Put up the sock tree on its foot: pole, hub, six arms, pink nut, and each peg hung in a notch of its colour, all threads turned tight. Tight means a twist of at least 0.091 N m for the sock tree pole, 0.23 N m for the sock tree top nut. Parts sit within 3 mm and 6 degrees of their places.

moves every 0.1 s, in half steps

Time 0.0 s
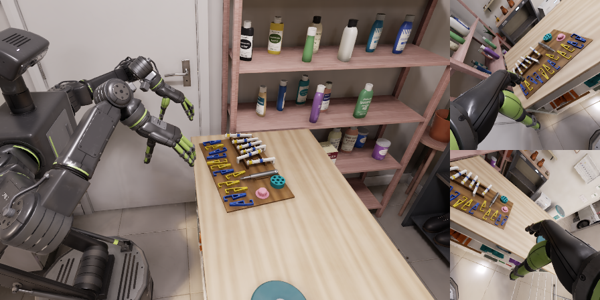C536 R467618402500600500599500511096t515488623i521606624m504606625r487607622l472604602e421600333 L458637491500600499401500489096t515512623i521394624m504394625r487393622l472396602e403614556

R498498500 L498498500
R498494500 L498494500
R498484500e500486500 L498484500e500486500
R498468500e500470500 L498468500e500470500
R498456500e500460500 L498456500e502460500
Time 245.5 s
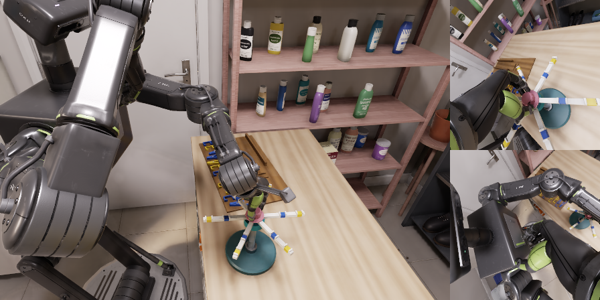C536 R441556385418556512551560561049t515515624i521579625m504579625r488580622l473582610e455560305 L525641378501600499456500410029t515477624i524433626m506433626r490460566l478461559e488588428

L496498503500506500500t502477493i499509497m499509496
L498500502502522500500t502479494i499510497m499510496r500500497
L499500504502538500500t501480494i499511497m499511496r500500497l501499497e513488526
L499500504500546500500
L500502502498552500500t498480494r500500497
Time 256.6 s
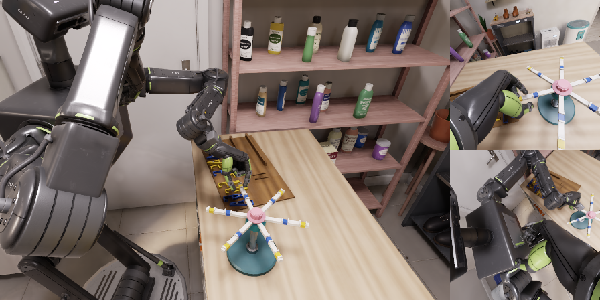C536 R441556385418556512551560561049t515515624i521579625m504579625r488580622l473582610e455560304 L515640400516590460408500462012t515472625i515435625m506456574r490460566l479461560e495598486

Re501508506 L505502503500508498500
L513508506500516498500
L514514508500518498500
L512514508498514498500
L507522505
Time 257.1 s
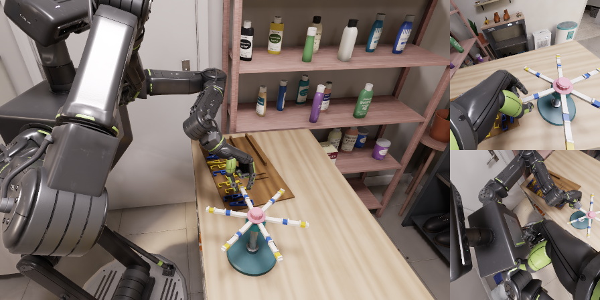C536 R441556385418556512551560561049t515515624i521579625m504579625r488580622l473582610e455561305 L518643401512590458404501473012t515472625i515435625m506456574r490460566l478461560e493600492

L502520502500502500500
L498510498
hold
L496498501
hold
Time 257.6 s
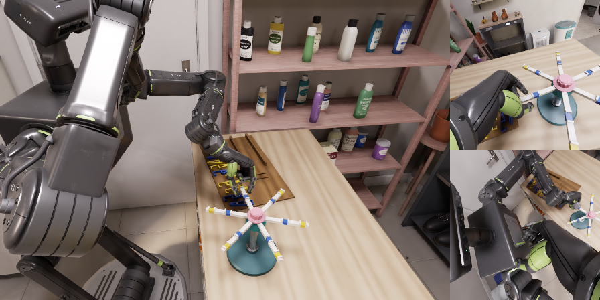C536 R441556385418556512551560561049t515515624i521579625m504579625r488580622l473582610e455561305 L518646401512590458404501473012t515472625i515435625m506456574r490460566l478461560e493602492

Lt500494500i500504500
L496498501500498498500
L494498501500494498500i500504500
L494498499500492500500t500491498i501508498m500500499r500500499l500500499
L494498499500494500500t500499500i500501500m500500501r499500500l501500500
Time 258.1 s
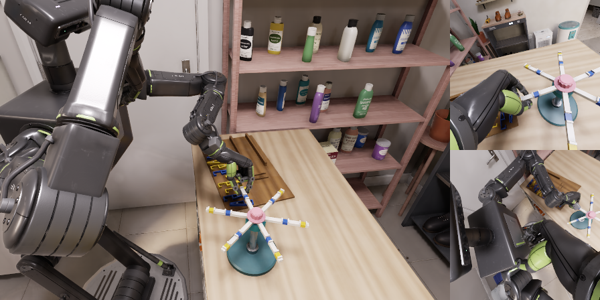C536 R441556385418556512551560561049t515515624i521579625m504579625r488580622l473582610e455561305 L518646401514590459405501469001t515464624i516440625m506456574r490460566l478461559e493602491

L496498499500496500500i500501500m500500501r499500500
Lt500503500r500500501
Li500501500
Lm500500499
hold
Li500502500
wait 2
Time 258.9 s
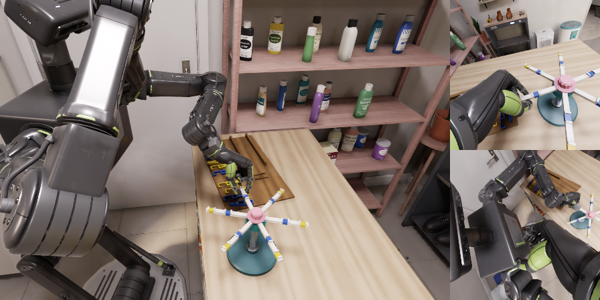C536 R441556385418556512551560561049t515515624i521579625m504579625r488580622l473582610e455561305 L517646401515590459405501468004t515467624i516440626m506456574r490460567l479461560e493602490

hold
hold
Li501502499
hold
hold
Li500502499
hold
hold
L496498499500498500500i500502500
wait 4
